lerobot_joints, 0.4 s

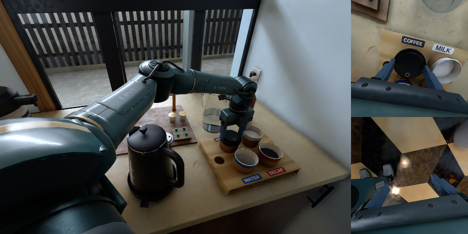R joints 4 36 -89 47 -160 13 -111, 91 -360 487, 0 -1 -100, 2 -100 1, 110. L joints 90 29 -106 58 -82 75 89, 598 239 972, 1 0 -100, 87 -49 1, 73. Torso joints 479. Base. Head 44 37. Camera 89 60 1422, 58 56 -59, 69 -72 0
{"right_j1.pos": 3.7, "right_j2.pos": 36.2, "right_j3.pos": -88.8, "right_j4.pos": 47.5, "right_j5.pos": -160.4, "right_j6.pos": 12.9, "right_j7.pos": -111.3, "right_grip.pos": 100, "left_j1.pos": 89.8, "left_j2.pos": 28.6, "left_j3.pos": -106.4, "left_j4.pos": 58.0, "left_j5.pos": -81.5, "left_j6.pos": 75.3, "left_j7.pos": 89.0, "left_grip.pos": 66, "t1.pos": 479.1, "forward.pos": 0.0, "left.pos": 0.0, "turn_left.pos": 0.0, "pan.pos": 44.0, "tilt.pos": 36.6}

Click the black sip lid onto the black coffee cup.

{"right_j1.pos": 3.7, "right_j2.pos": 36.4, "right_j3.pos": -88.7, "right_j4.pos": 47.9, "right_j5.pos": -160.5, "right_j6.pos": 13.1, "right_j7.pos": -111.2, "right_grip.pos": 100, "left_j1.pos": 89.9, "left_j2.pos": 29.2, "left_j3.pos": -106.4, "left_j4.pos": 59.1, "left_j5.pos": -81.4, "left_j6.pos": 75.3, "left_j7.pos": 89.4, "left_grip.pos": 76, "t1.pos": 478.6, "forward.pos": 0.0, "left.pos": 0.0, "turn_left.pos": 0.0, "pan.pos": 43.9, "tilt.pos": 36.6}
